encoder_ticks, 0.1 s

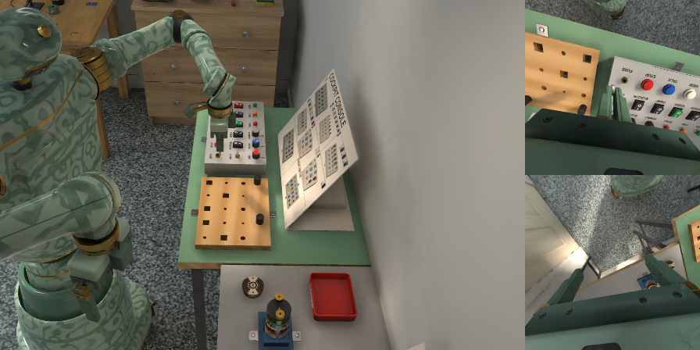R joints 147 59 -120 111 -103 116 -173, 424 -308 260, 0 0 -100, 0 100 0, 110. L joints 111 68 -106 122 122 -101 101, 411 312 86, 0 1 -100, -28 96 0, 5. Torso joints 297. Base. Camera 763 -707 969, -15 72 -68, 96 26 5
3723,2722,688,3306,881,3370,84,110,3309,2827,841,3439,3435,902,3193,5,297,0,0,2048

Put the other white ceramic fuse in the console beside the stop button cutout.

3723,2721,688,3305,880,3370,84,110,3300,2875,837,3456,3421,897,3167,6,297,0,0,2048
